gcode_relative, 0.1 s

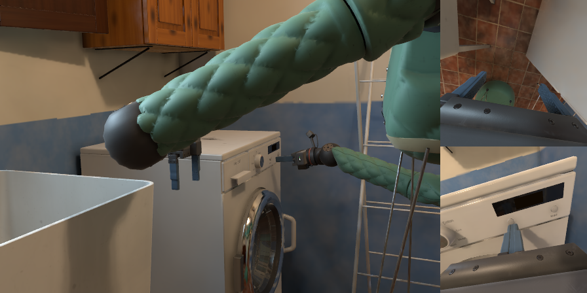R 629 -702 759, 99 -9 -14, -10 -99 -2, 0. L 712 -93 799, 0 0 -100, 0 -100 0, 110. Camera 81 1062 1091, 41 -90 -15, -91 -41 -3

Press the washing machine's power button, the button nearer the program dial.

T1 G91 G1 X2.9 Y0.1 Z1.2
